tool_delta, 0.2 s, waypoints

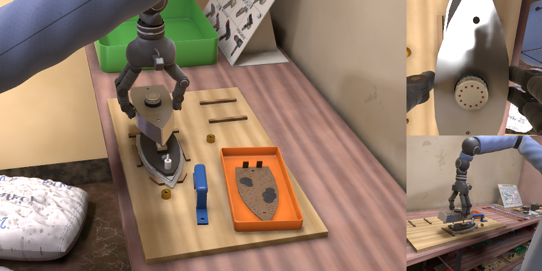R -99 699 1235, 0 100 1, -97 0 -25, 88, tips 0 -60 176, 15 50 178, -15 52 178. Base. Camera 830, 2 53 85, 100 -3 0

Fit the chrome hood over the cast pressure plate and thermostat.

R537495497500501500485t500517499i500488499m500485499 B500500500
